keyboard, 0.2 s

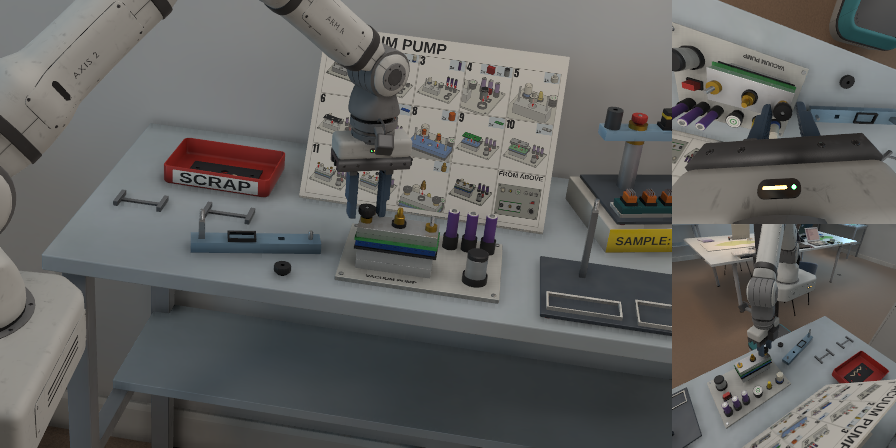R 102 761 1515, 1 100 0, -97 1 -23, 35. Base. Camera 863, 3 46 89, 100 -7 0

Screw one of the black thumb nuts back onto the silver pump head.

> q25
